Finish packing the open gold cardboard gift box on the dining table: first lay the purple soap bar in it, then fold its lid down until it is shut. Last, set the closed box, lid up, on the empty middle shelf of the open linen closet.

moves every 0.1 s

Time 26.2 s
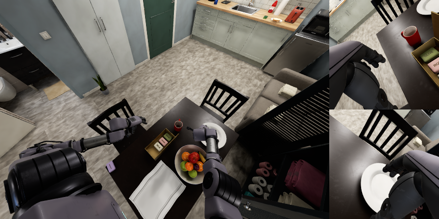C558 R570711323500600500570500571096t515488623i526605624m505606625r484606622l460602603e548612240 L454696328500600500430500429096t515512623i526395624m505394625r484394622l460398603e375623264

hold
hold
R503501501502501500500
R507502502504503499500
R511503503507504498500
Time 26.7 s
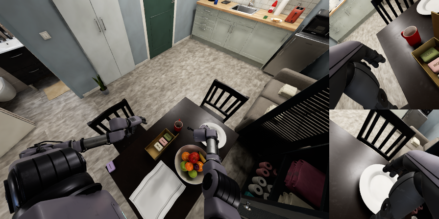C558 R572712324501600504572496569096t515488623i526605624m505606625r484606622l460602603e548614239 L454696328500600500430500429096t515512623i526395624m505394625r484394622l460398603e375623264

R515502504510505498500
R518503504513506498500
R521503503516507497500
R523503500518507497500
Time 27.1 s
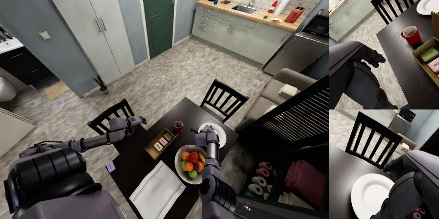C558 R581713326506597524578480560096t515488623i526605624m505606625r484606622l460602603e547621234 L454696328500600500430500429096t515512623i526395624m505394625r484394622l460398603e375623264

R526500498519507498500
R525498494521506498500
R523497489522504498500
R520496482522502499500
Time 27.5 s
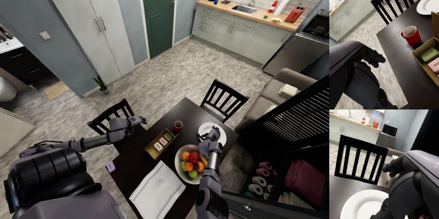C558 R591711324510585552581463545096t515488623i526605624m505606625r484606622l460602603e544633224 L454696328500600500430500429096t515512623i526395624m505394625r484394622l460398603e375623264

R518494476522500499500
R512493470521498500500e481532462
R505492464519495502500e478530459
R498492459516492504500e477527456
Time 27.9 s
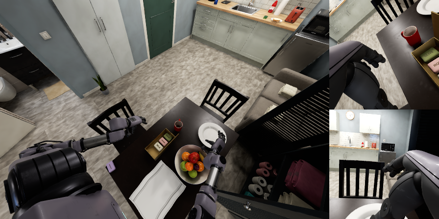C558 R595708311505567574580452537096t515488623i526605624m505606625r484606622l460602603e537646209 L454696328500600500430500429096t515512623i526395624m505394625r484394622l460398603e375623264

R493492454512491505500
R487493451508490506500
R482493448504489508500
R479494445501489510500
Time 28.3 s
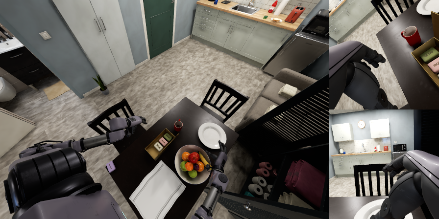C558 R589705290486559580578457545096t515488623i526605624m505606625r484606622l460602603e527655189 L454696328500600500430500429096t515512623i526395624m505394625r484394622l460398603e374623264

R476494443497490511500
R476494444494491511500
R477494444491493512500
R477493445489496512500
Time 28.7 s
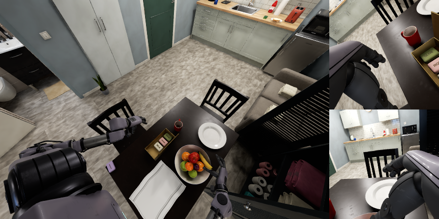C558 R578702265468563570578476558096t515488623i526605624m505606625r484606622l460602603e516658168 L454696328500600500430500429096t515512623i526395624m505394625r484394622l460398603e374623264

R478492447488498511500
R480490451487500511500
R484489454487502510500
R486488458488503508500
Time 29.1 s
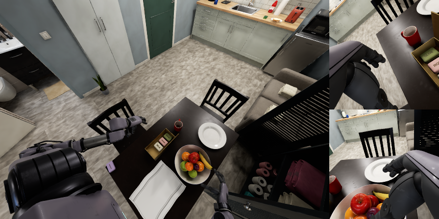C558 R569698243459570558581499559096t515488623i526605624m505606625r484606622l460602603e508655152 L454696328500600500430500429096t515512623i526395624m505394625r484394622l460398603e375623264

R488489464489504507500
R490489470491504506500
R492490475492504505500
R495492481494503503500
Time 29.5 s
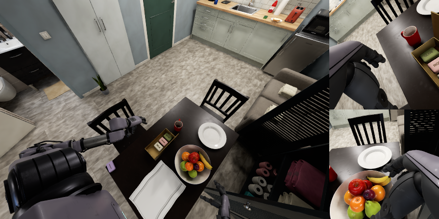C558 R565694231456574551584513553096t515488623i526605624m505606625r484606622l460602603e503652142 L454696328500600500430500429096t515512623i526395624m505394625r484394622l460398603e375623264

R497494487496503502500
R498497493
R499499497499500501500
hold
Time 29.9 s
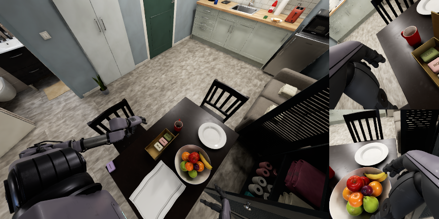C558 R565692228456575550585516551096t515488623i526605624m505606625r484606622l460602603e502650139 L454696328500600500430500429096t515512623i526395624m505394625r484394622l460398603e375623264

hold
hold
B500501499
B500508491
B499520477
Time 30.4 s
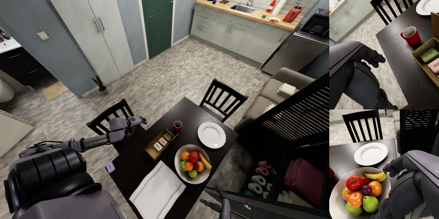C558 R565692227456575550585516551096t515488623i526605624m505606625r484606622l460602603e503650138 L455696327500600500430500429096t515512623i526395624m505394625r484394622l460398603e375623263

B499535461
R498501502 B499547447
B499556438
B499560433
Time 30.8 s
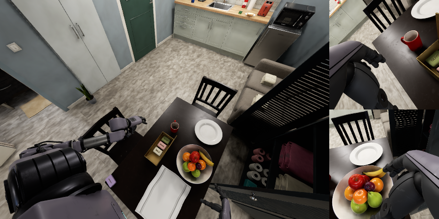C558 R565692228456575550585516551096t515488623i526605624m505606625r484606622l460602603e506650137 L454696328500600500430500429096t515512623i526395624m505394625r484394622l460398603e376623259

B500560434
B500555439
B500548446
B499537458
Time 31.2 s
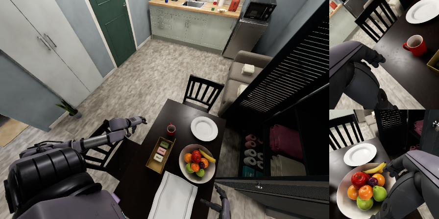C558 R564693228456574550585516551096t515488623i526605624m505606625r484606622l460602603e505650138 L454696328500600500430500429096t515512623i526395624m505394625r484394622l460398603e375623261

B499523474
hold
hold
hold
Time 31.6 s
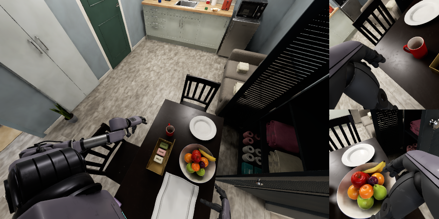C558 R565692228456575550585516551096t515488623i526605624m505606625r484606622l460602603e502650139 L455696328500600500430500429096t515512623i526395624m505394625r484394622l460398603e374623264

hold
hold
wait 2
Lm500502500
Lm500519499r501511501l501502501
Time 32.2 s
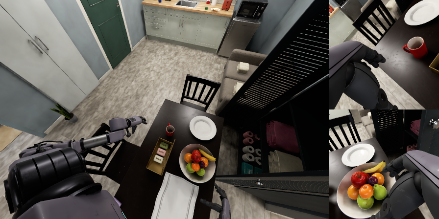C558 R565693228456575550585516551096t515488623i526605624m505606625r484606622l460602603e502650139 L454696328500600500430500429096t515512623i526395624m505395625r484394622l460398603e375623264

Lm500544485r504542494l505524507
Li500501500m500555462r505563467l511553495
Lm500541456r503550447l512560467
Lm500518469r501522457l507538454
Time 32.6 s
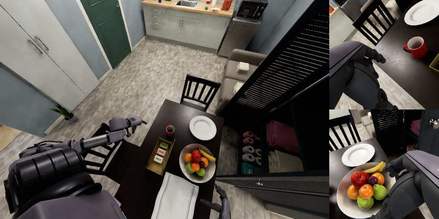C558 R565693228456575550585516551096t515488623i526605624m505606625r484606622l460602603e502650139 L454696328500600500430500429072t515512623i526396625m505455585r489460580l473460586e375623264

Li500499500m500504487r500504479l501510466
Lm500501494r500501493l499498485
Lm500500496r500500495l500499494
L498503494499502501500m500500497l500500496
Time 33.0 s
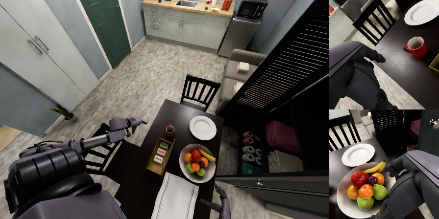C558 R565693228456575550585516551096t515488623i526605624m505606625r484606622l460602603e502650139 L454696327500600500430500429071t515512623i526395624m505457575r489460567l473462561e375623264

L496509486497504502500
L492517472495508503500
L489524459492513504500
L486527451491515505500
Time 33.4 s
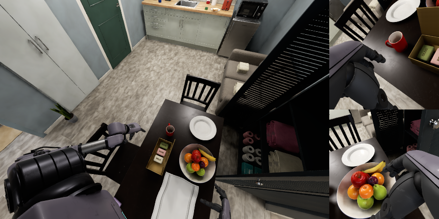C558 R565693228456575550585516551096t515488623i526605624m505606625r484606622l460602603e502650139 L450704313494599492420490440071t515512623i526395625m505457575r489460566l473462559e374624258

L485528449490516504500
L485528448490516503500
L484527449491516503500
L483527448491517503500
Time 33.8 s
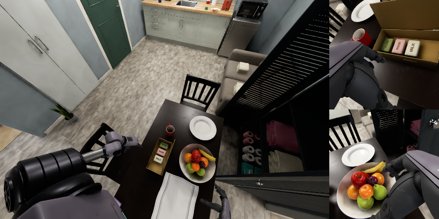C558 R565693228456575550585516551096t515488623i526605624m505606625r484606622l460602603e502650139 L443716291485597481409479463071t515512623i526395625m505457575r489460566l473462559e374626246

L482527448491517501500
L482526448491517500500
L481526447492517500500
L481526446493517498500
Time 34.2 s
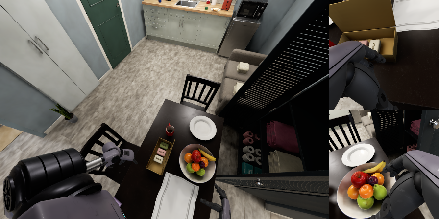C558 R565693228456575550585516551096t515488623i526605624m505606625r484606622l460602603e502650139 L435727268480595475403476490071t515512623i526395625m505457575r489460566l473462559e377628234

L481524447494517497500
L479524446494518496500
L480523446495518495500
L480523446496518495500
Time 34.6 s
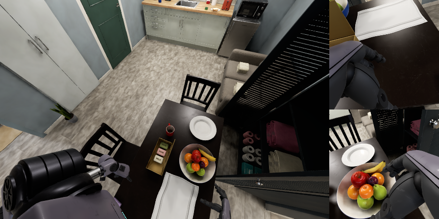C558 R565693228456575550585516551096t515488623i526605624m505606625r484606622l460602603e502650139 L427738244479594473403483517071t515512623i526395625m505457575r489460566l473462559e381628223

L481521449496517495500
L481520450496517494500
L481519453497516494500
L482518455498515494500
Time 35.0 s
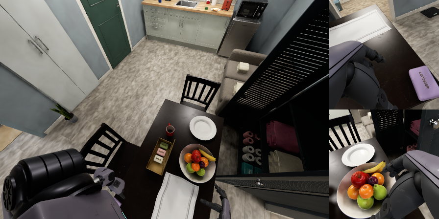C558 R565693228456575550585516551096t515488623i526605624m505606625r484606622l460602603e502650139 L418747222481594473409493541071t515512623i526395625m505457575r489460566l473462559e386630215

L484515459498513494500
L487511467498510495500
L491508476499508496500
L496504487499505498500
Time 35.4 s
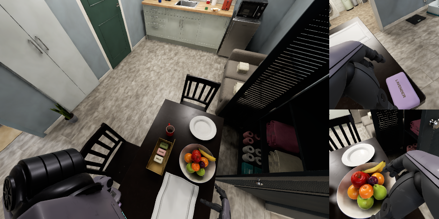C558 R565693228456575550585516551096t515488623i526605624m505606625r484606622l460602603e502650139 L414751209484595474415500553071t515512623i526395625m505457575r489460566l473462559e390631211

L498501495
hold
L500500500
hold
hold
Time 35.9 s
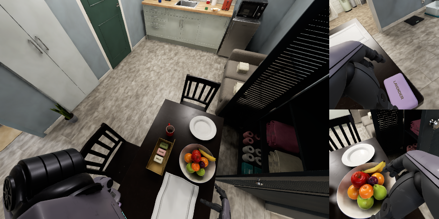C558 R565693228456575550585516551096t515488623i526605624m505606625r484606622l460602603e502650139 L413751209483595474416500554071t515512623i526395625m505457575r489460566l473462559e390631211

L500505499500499500500
L500511498
L499519496500498500500
L499524495
